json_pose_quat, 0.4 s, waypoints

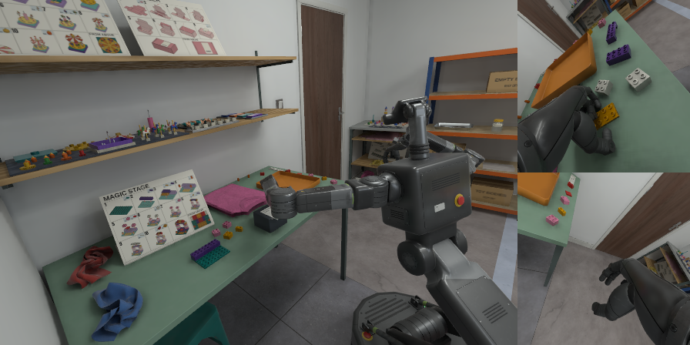R 449 -301 133, 0 0 -100, 100 0 0, 44, tips 15 17 125, 24 76 125, 6 76 125, -10 40 66, -21 39 60. L 515 373 -4, 0 0 -100, -61 79 0, 28, tips 16 -17 106, 16 -76 107, 6 -43 74, -10 -40 66, -22 -39 60. Base. Camera -554 879 648, 88 -32 -34, -37 -92 -9
{"right": {"position": [0.449, -0.301, 0.133], "rotation": [0.001, 0.708, 0.706, 0.000], "gripper": 0.044, "thumb": [0.015, 0.017, 0.125], "index": [0.024, 0.076, 0.125], "middle": [0.006, 0.076, 0.125], "ring": [-0.010, 0.040, 0.066], "little": [-0.021, 0.039, 0.060]}, "left": {"position": [0.515, 0.373, -0.004], "rotation": [0.001, 0.324, -0.946, 0.002], "gripper": 0.028, "thumb": [0.016, -0.017, 0.106], "index": [0.016, -0.076, 0.107], "middle": [0.006, -0.043, 0.074], "ring": [-0.010, -0.040, 0.066], "little": [-0.022, -0.039, 0.060]}, "base": [0.000, 0.000, 0.000]}

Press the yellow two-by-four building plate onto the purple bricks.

{"right": {"position": [0.450, -0.301, 0.133], "rotation": [0.001, 0.708, 0.706, 0.001], "index": [0.023, 0.076, 0.125], "little": [-0.021, 0.039, 0.059]}, "left": {"gripper": 0.021, "thumb": [0.017, -0.022, 0.106], "index": [0.017, -0.071, 0.108], "middle": [0.006, -0.044, 0.075], "little": [-0.021, -0.039, 0.060]}}
